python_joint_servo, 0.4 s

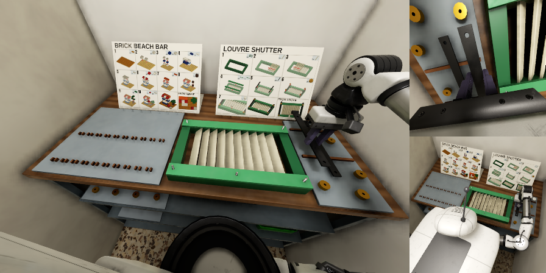R joints 88 109 -77 101 111 -99 10, 635 -266 895, 0 0 -100, -12 99 0, 24. Torso joints 447. Base. Camera 249 18 1240, 68 16 -72, 22 -97 0
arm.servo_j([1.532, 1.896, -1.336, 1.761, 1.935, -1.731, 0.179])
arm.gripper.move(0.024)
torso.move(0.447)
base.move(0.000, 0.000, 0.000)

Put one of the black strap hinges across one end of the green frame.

arm.servo_j([1.527, 1.957, -1.253, 1.910, 2.040, -1.718, 0.363])
arm.gripper.move(0.000)
